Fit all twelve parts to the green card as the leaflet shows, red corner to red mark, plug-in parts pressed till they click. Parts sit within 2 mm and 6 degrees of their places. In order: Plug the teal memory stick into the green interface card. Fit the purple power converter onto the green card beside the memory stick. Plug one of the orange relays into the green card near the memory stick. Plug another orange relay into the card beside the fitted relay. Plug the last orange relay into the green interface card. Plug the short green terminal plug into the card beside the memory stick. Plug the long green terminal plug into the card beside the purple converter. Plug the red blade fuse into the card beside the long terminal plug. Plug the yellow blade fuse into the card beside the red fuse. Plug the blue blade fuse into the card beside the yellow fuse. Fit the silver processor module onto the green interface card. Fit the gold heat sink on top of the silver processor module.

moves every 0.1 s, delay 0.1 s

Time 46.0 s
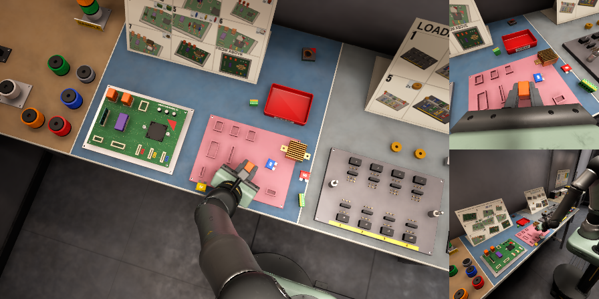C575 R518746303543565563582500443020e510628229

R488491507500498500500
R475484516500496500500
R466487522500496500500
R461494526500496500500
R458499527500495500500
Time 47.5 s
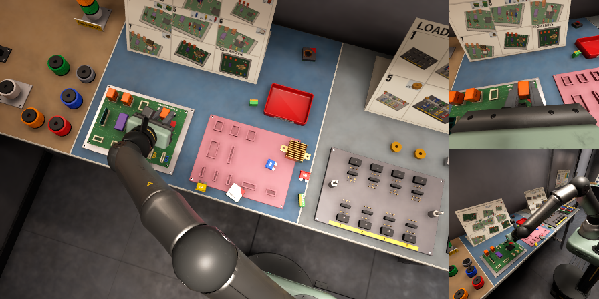C575 R459741341529564571593499463020e492649246

R459505527501495500500
R468511521501495500500
R479516513501495500500
R490516507
R497513502
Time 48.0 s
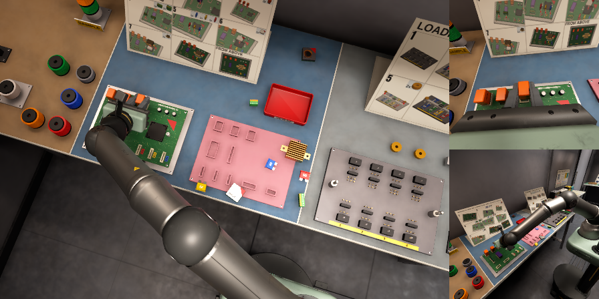C575 R442747352523564573596499471020e486665254

R499507500
R500503499
hold
hold
R500501500
R500503500
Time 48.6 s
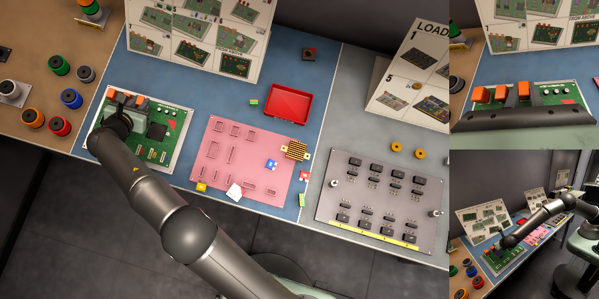C575 R441750352523564574596499471020e485668255

R500505500
R500505500
R500506500
R500509500
R500513500
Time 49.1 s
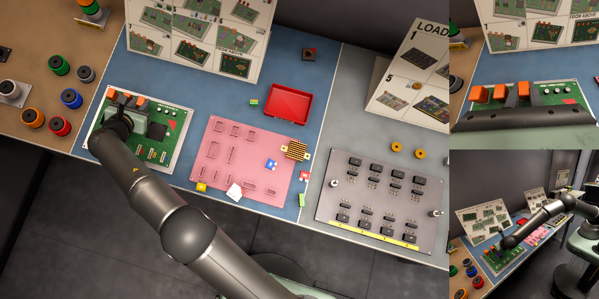C575 R442751353523563574596499471020e484669255

R500516500
R500514500
hold
hold
R500507500
R500502500499500500510
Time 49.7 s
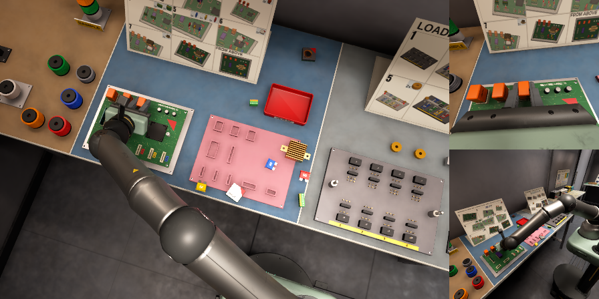C575 R442753353523563574596500471020e484669255

R500501500499500500509
hold
hold
R500497500
R500483500
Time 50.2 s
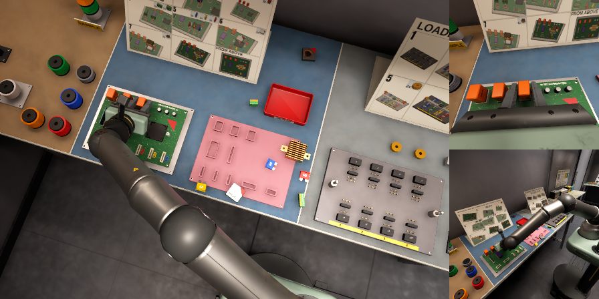C575 R441753353523564573596499471029e484669255

R502469500500501500500
R511471500498507502500
R522481500497513504500
R533489501496516504500
R539494501496517504500
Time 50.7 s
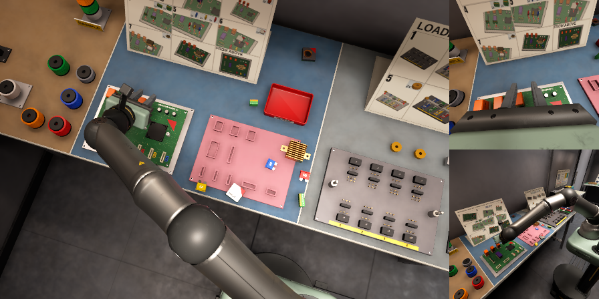C575 R448740353530567568591502458029e488662255

R543499502497517503500
R543501501497516502500
R542501500497517502500
R543501501497517501500
R542500501497517501500
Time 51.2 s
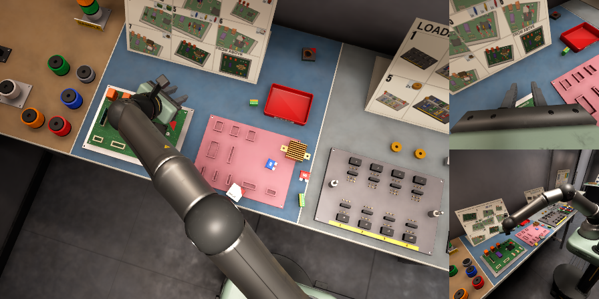C575 R472740353546573551573503431029e496658259

R542500501497517500500
R542500501498517499500
R542500500499517499500
R542500500499517499500
R542500501499517499500
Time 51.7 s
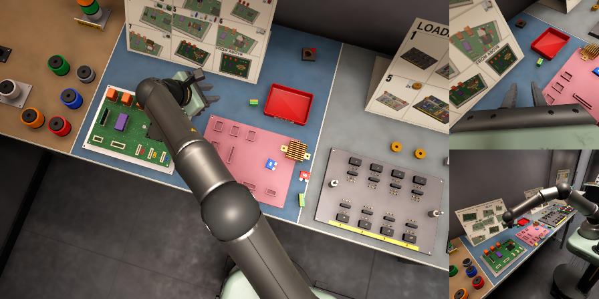C575 R496740353560574531546500411029e503658264

R541502500499517498500
R541504500500517497500
R540509501500517497500
R537513500500517497500
R526517499501517496500
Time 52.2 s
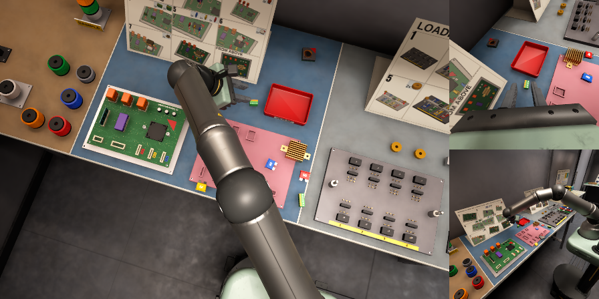C575 R519743354569572509515498401029e509662271

R514518498502515496500
R505512499501509497500
hold
hold
R500500500
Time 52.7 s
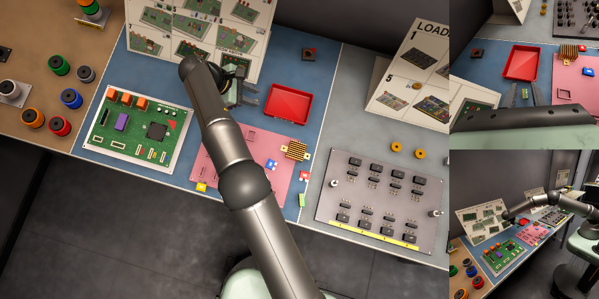C575 R524749353573568497497500400029e510672277

R500502500
R500508500
R500516500
R500519500
R500517500
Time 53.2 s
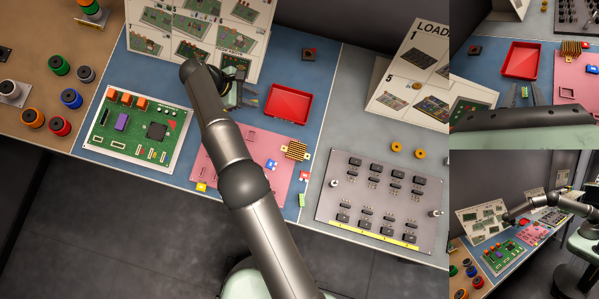C575 R524754353573568497497500400029e509674278

R500513500
R500509500
hold
hold
R500500500
hold
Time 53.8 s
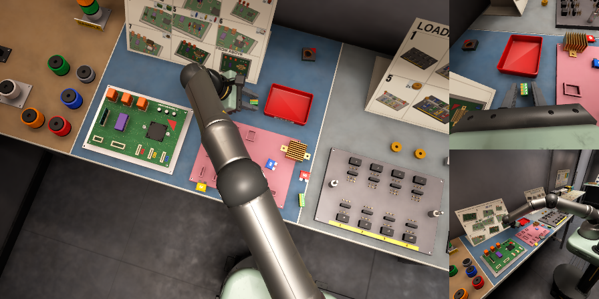C575 R524759353573568497497500400029e509677279

R500500500501500500471
hold
hold
hold
R500499500
R500493500
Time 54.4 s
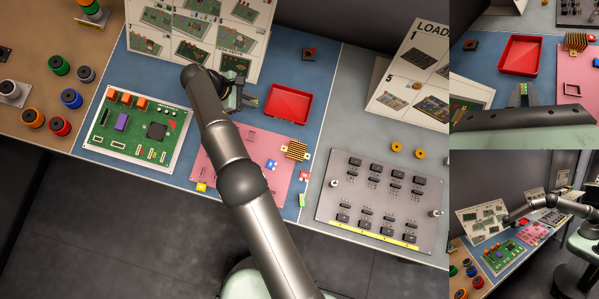C575 R524759353573568498497501400013e509677279

R500486500
R500479500
R500476500
R500484500
R500495499
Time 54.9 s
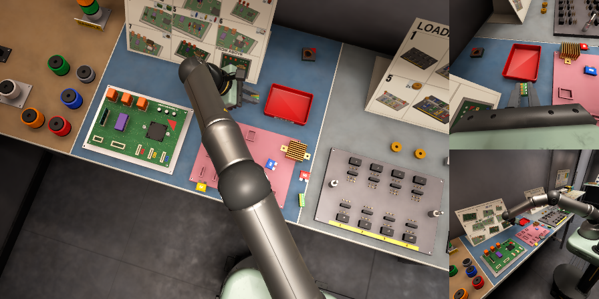C575 R524749353573568498497501400013e510672277

hold
hold
R490491500501491506500
R479484499502482513500
R467485495503479515500
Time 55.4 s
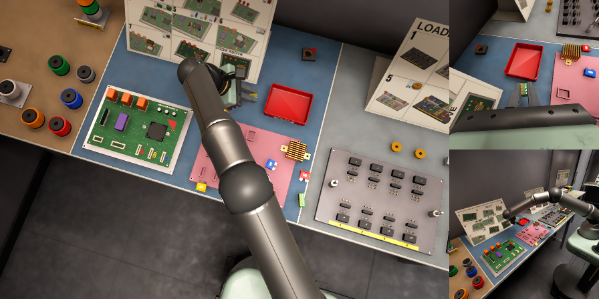C575 R521746353569572505506502400013e510667275

R460493494503479515500
R456498493503479514500
R456499492504478513500
R456501492505477512500
R455500492505477511500
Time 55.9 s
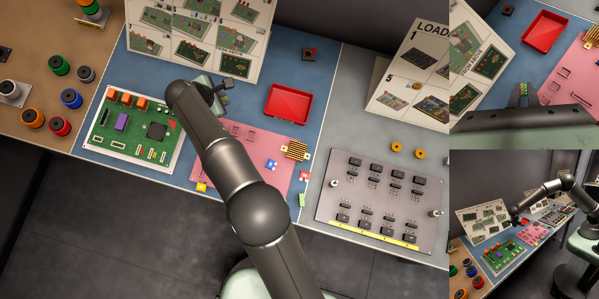C575 R499743349539586534545515412013e513648263

R455499492505476510500e501484484
R455500491506475510500
R455500491507473508500
R455499491508471506500
R455499490509470504500
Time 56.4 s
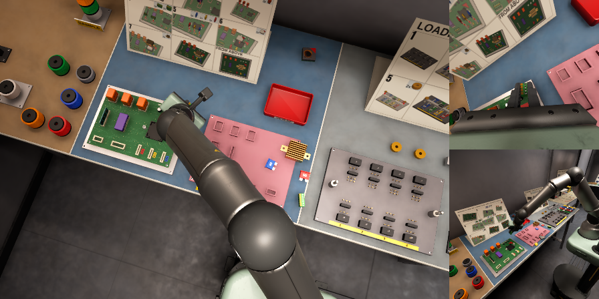C575 R473743344502584554577533446013e514640254

R456498490509470502500
R456499490510469499500
R456499490511469497500
R456499488511470495500
R457498488511470494500e462512476
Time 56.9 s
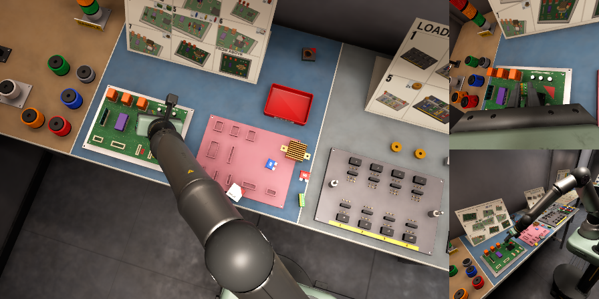C575 R448743338467574559593537505013e505639247

R457497488511470492500
R458498489512470492500
R457499488512470492500
R457500486511470493500
R459502487510470494500
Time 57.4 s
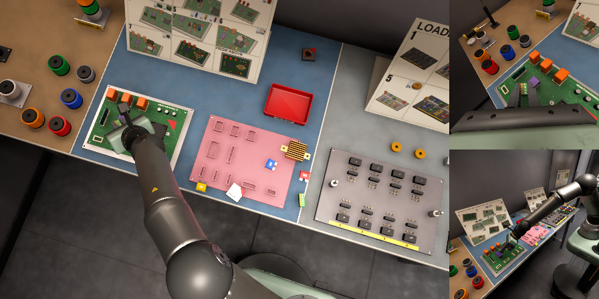C575 R424742331446568549576516563013e491646239

R460506487509469494500
R468510488507468496500
R480514490504470498500
R491515495502482499500
R497513499
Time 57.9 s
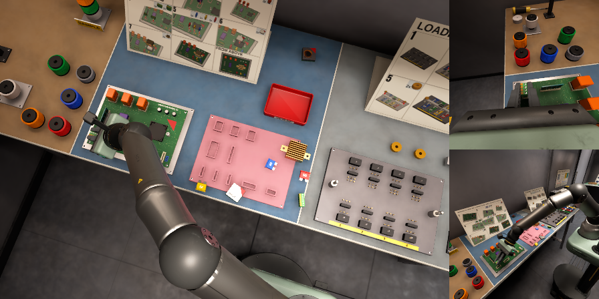C575 R408747325431568522531500595013e486656246

R500507500
hold
hold
hold
R500501500
R499503500
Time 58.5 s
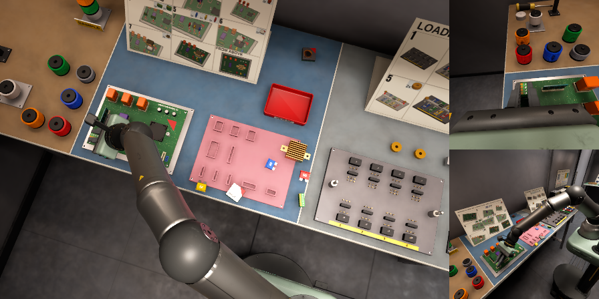C575 R407750325430568522529500596013e486658248

R499505501e497504500
R500506501e497504500
R501507500e498504501
R501509500500500500500
R501513500
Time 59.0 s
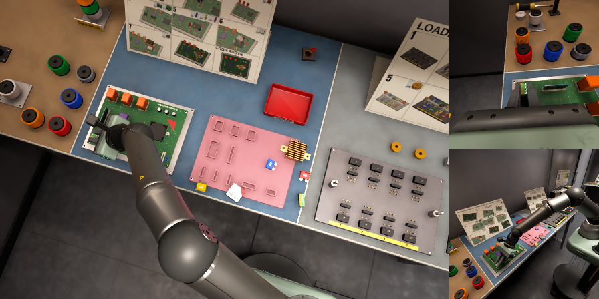C575 R407751325429567522529500596013e485659248

R500516500
R500517500500500498500
hold
hold
R500506500
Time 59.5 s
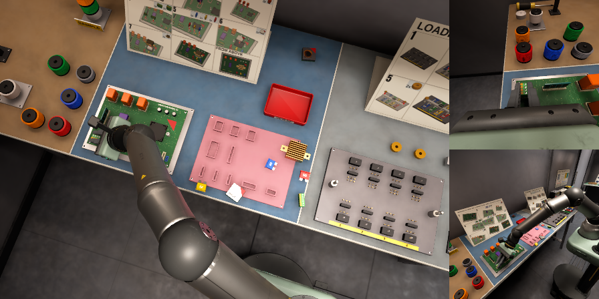C575 R407753325429567522529499596013e485660249

R500502500499500498510
R500501500499500499509
R499499501500500500500
hold
R500496500
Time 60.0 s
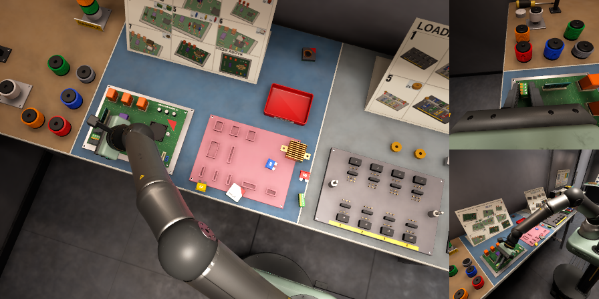C575 R407753325430568521529500596022e485660249

R500480499
R500465499
R500474500
R500492501
hold
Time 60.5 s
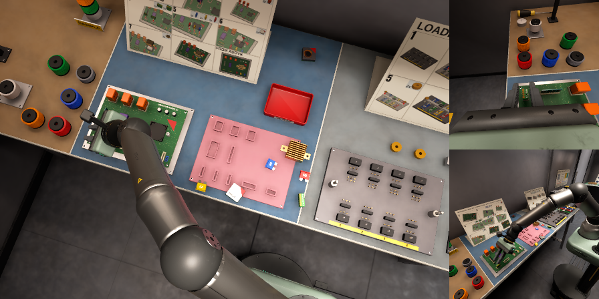C575 R407743325430568521529500596022e487655246

hold
B500499500
B500494500
B501485500
B501473500
B500462500
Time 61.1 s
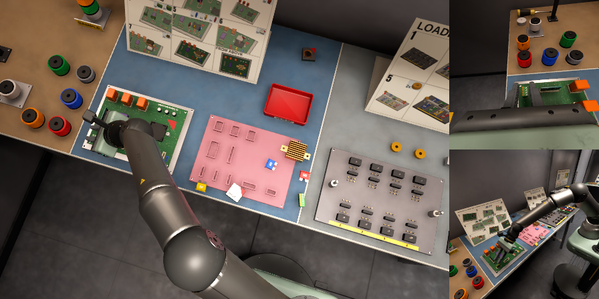C575 R410743324430568521529500596022e490655245

B501454500
B501447500
B501441499
B502438499
B501436500
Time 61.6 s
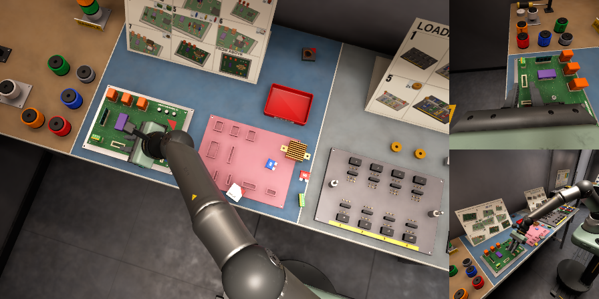C575 R436743316430568521529500596022e515655237

B501436500
B501438500
B501443500
B502449500
B501456500
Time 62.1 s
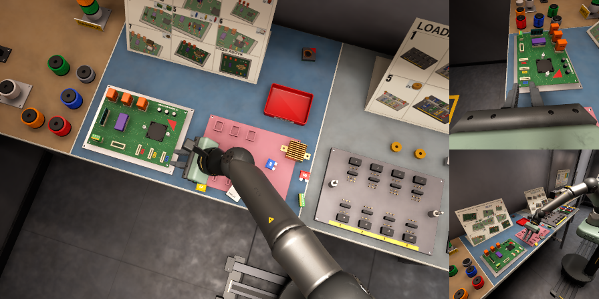C575 R469743306430568522529500596022e549655227

B500465500
B500475500
B501486500
hold
hold
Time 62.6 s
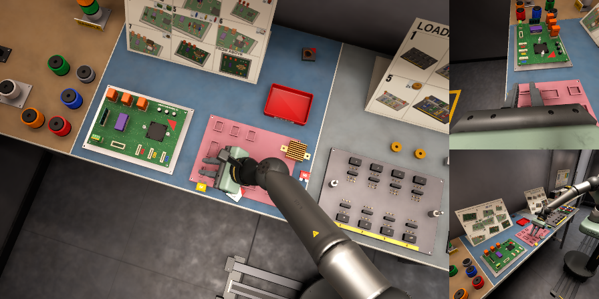C575 R486742301430568522529500596022e565655222

hold
hold
hold
hold
R515492496497509495500
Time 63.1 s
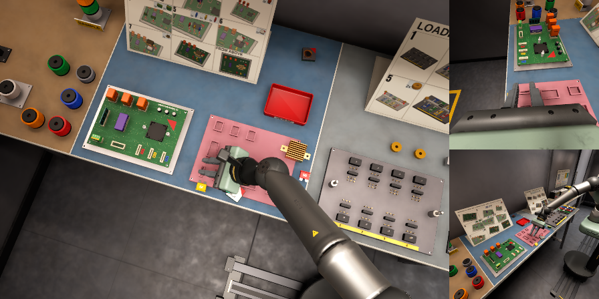C575 R486743301430568521529500596022e565655222

R531486492495518491500
R542488487495521491500
R549497487495523491506
R553500486496526492500
R554500484498527494500
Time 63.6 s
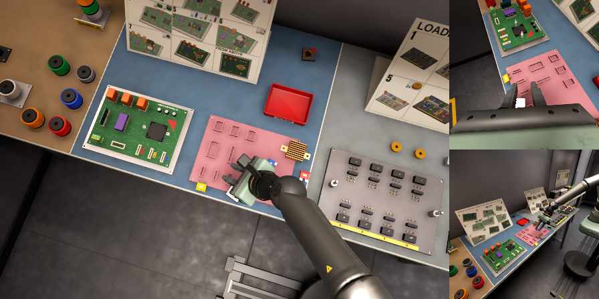C575 R506738296451579537561501579028e567643208

R554501485501527497500
R554501486503527499500
R554502486505526500500
R552504486506525501500
R542507489506519501500
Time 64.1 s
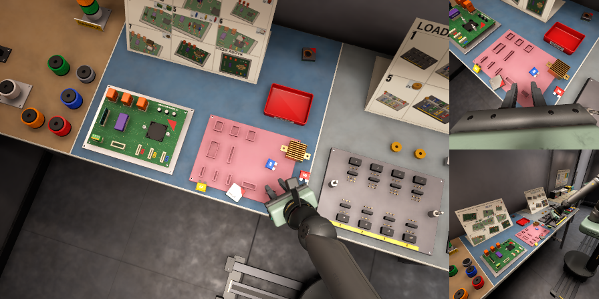C575 R535739288477578558591497540028e572634191

R529508492506513501500
R524507495505510501500
R520508493505509501500
R520512495507512502500
R518519497511515504500
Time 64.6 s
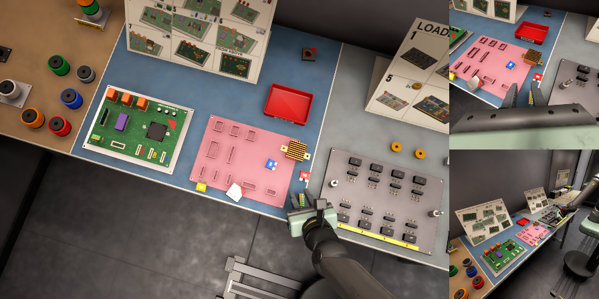C575 R551743284490570571599497517028e583628196

R511517498510513504500
R505508499
hold
hold
hold
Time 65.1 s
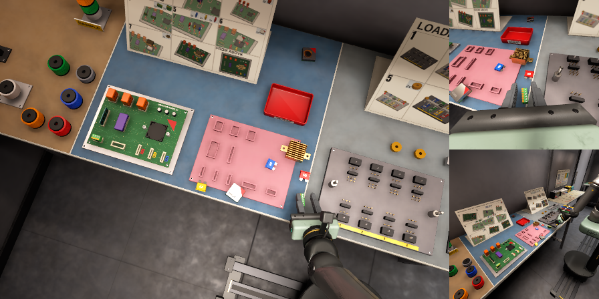C575 R555748283498562579600501502028e577632199

hold
R500509501
R500517501501499500500
R499519500
R500517499
R500513500
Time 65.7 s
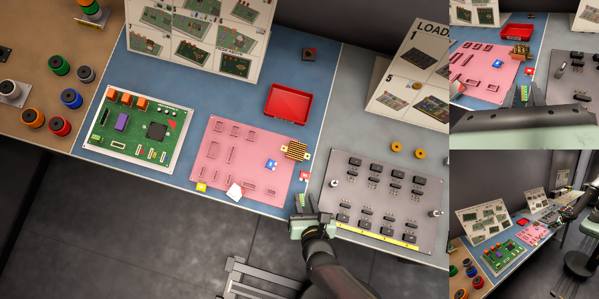C575 R555754283497561579600500503028e573636202

R500509500
R500504500
hold
hold
hold
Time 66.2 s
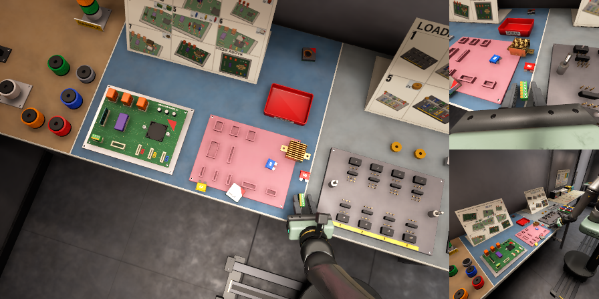C575 R555758283497561579600500503028e571639205

R500500500500500499472
hold
hold
hold
R500496500
R500490500
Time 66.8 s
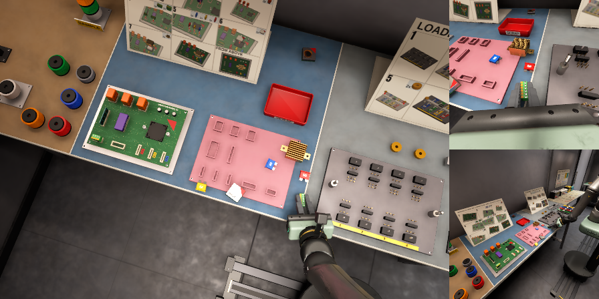C575 R555758283498561579600500503013e570639204

R500481500e510488488
R500472500e516482483
R500475499e515484487
R500488500e507493494
hold
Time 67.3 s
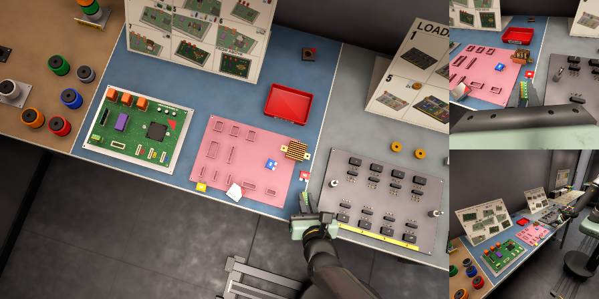C575 R555747283498561579600500503013e577632198

hold
hold
B499504500
B499515500
B500529500
